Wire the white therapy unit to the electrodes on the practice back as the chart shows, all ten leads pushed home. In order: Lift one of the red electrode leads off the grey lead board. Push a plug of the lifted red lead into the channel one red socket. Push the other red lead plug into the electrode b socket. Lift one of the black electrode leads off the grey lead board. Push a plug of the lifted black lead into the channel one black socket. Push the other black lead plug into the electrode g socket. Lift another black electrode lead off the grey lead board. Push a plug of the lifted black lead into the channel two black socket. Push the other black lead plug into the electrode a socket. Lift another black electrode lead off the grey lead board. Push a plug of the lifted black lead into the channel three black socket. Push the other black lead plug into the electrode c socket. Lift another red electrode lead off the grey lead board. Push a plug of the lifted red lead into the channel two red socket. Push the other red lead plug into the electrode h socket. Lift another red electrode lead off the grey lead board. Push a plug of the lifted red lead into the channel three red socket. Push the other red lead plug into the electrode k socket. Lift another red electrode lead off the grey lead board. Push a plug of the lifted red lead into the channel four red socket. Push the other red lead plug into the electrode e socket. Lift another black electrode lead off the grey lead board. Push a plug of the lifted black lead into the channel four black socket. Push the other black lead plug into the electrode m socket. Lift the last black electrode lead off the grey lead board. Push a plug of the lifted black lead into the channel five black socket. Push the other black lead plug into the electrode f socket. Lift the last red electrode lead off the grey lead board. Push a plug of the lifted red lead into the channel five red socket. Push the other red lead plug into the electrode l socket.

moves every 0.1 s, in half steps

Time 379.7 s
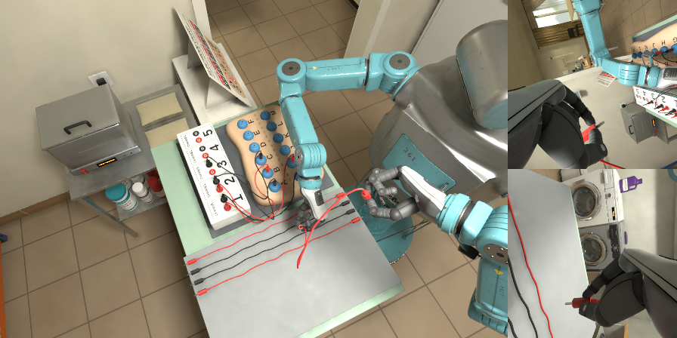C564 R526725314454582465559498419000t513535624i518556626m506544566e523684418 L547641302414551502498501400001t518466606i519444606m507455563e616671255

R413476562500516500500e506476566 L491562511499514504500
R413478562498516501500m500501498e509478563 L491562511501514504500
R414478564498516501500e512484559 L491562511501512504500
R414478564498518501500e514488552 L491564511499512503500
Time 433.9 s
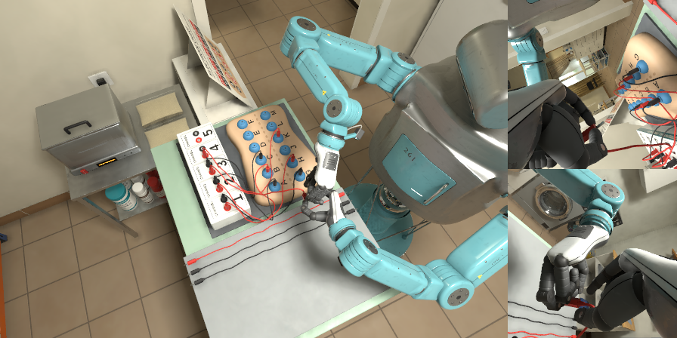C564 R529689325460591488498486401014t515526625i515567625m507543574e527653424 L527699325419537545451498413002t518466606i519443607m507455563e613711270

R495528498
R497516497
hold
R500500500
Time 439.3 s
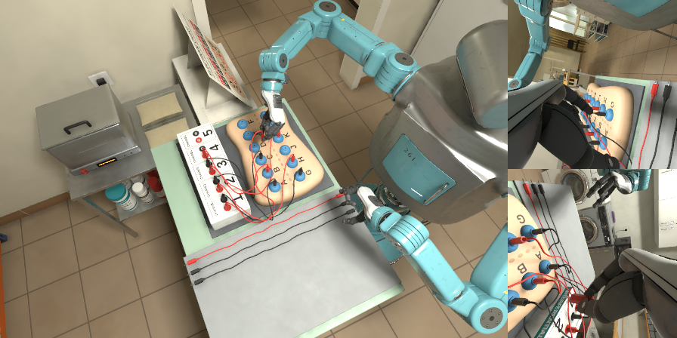C564 R499707383453582467547492412000t516537624i516558625m507546563e552674473 L560717325451587511502513401050t515497624i515408626m507456574e629712257

R458534587501478508500 L535534509499478466500
R459538582503482508500 L532534508500478468500
R460544575502488506500 L532534508500480468500
R464550567501494504500 L532532508500480468500
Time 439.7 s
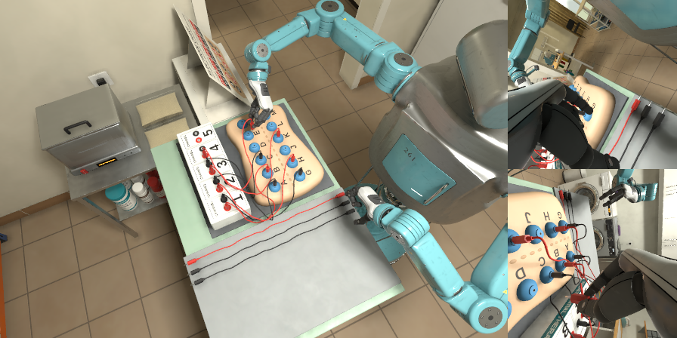C564 R491715400454580462557494418000t516537624i516558625m507546563e556676475 L568725326472596504521510403050t515497624i515408626m507456574e630713257

R473554556 L533534510499480466500
R480554541 L533534510500480468500
R489552523 L530540507498480471500
R495546510 L525546504500484475500
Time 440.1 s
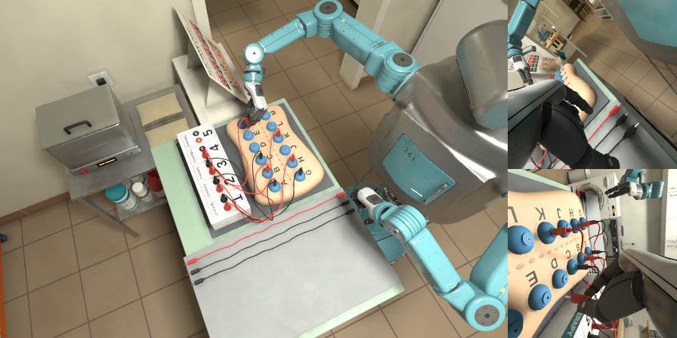C564 R487726408453580462558494418000t516537624i516558625m507546563e556676475 L576733328493600500537503407050t515497624i515408626m507456574e630715258

R499534503t502522491i504478491 L518558504500490483500
R500524500 L511564502499494490500
L504554501
R500502500 L500536500
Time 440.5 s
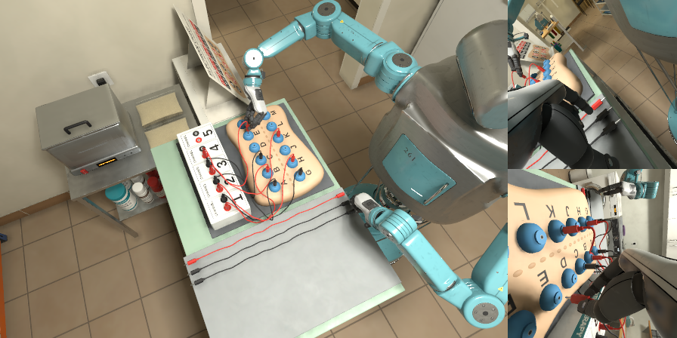C564 R487731408453580462557495418000t516537624i516558625m507546563e555676474 L578745328500600500540500408050t515497624i515408626m507456574e634720259

L500520500
R500500500
L500500500
hold
R500502500502500499500 L500502500
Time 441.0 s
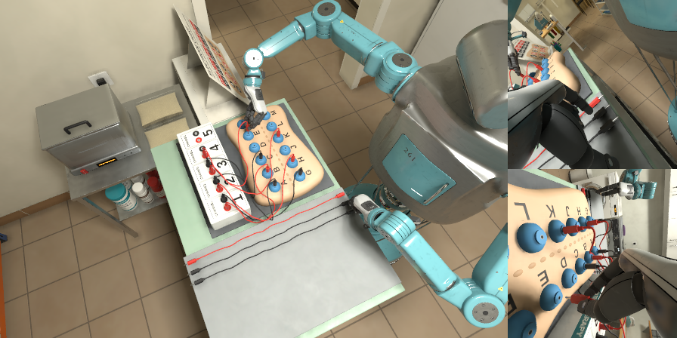C564 R487731408453580462557495418000t516537624i516558625m507546563e555676474 L578747328500600500540500408050t515497624i515408626m507456574e635720260

R499506498507500502500 L500524500
R499512498510500503500 L500544500500498500500
R499512498508500504500 L500546500
R499508498 L500538500
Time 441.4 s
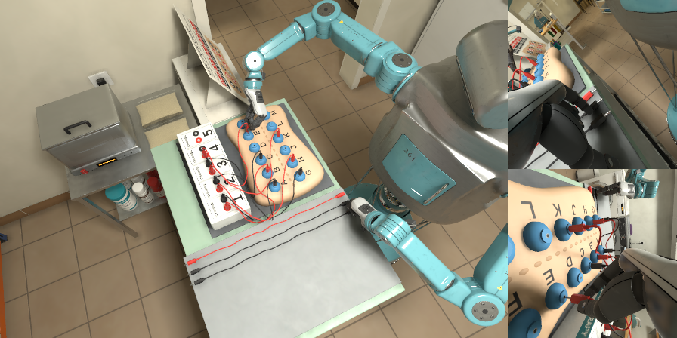C564 R487733408452581467557500418000t516537624i516558625m507546563e554676474 L578755328500600500541500409050t515497624i515408626m507456574e638723261

R500508500 L500524500
R500508500 L502512499
L506504487
R500502500 L511502477
